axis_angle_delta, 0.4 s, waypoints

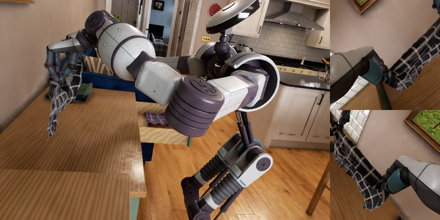R 813 -176 1176, 21 0 -98, 89 42 19, 0, tips 21 48 153, 30 64 155, 3 60 154. L 809 158 1174, 20 1 -98, -95 25 -19, 0, tips 22 -47 152, 30 -62 155, 8 -54 151. Base. Camera 597 1078 1436, -20 -91 -35, -98 16 15

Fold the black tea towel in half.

right position: -0.7 0.3 0.5; rotation: -0.54 -0.82 -0.19 0.5; thumb: 0.5 3.7 -1.7; index: -0.2 -2.6 -1.3; middle: 0.3 -1.0 -0.7
left position: -0.6 0.4 0.4; rotation: -0.50 -0.86 -0.05 0.5; thumb: 0.4 -3.0 -1.4; index: -0.2 2.6 -1.2; middle: -0.1 0.5 -0.3
base: -6.2 3.3 0.0
